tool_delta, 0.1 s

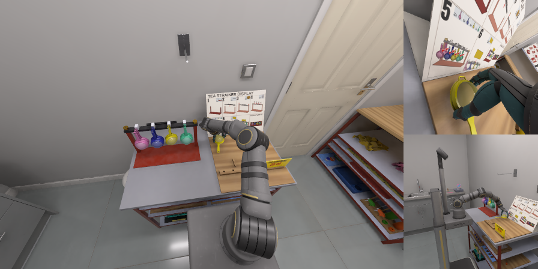R 116 689 603, 3 100 -5, 83 0 56, 65, tips 13 0 105, 18 77 105, 4 79 105. Base. Head -8 47. Camera 1554, 0 73 68, 100 0 0

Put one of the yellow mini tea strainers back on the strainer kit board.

R501500504499500500485t500509501i499493501m500496500 B500500500
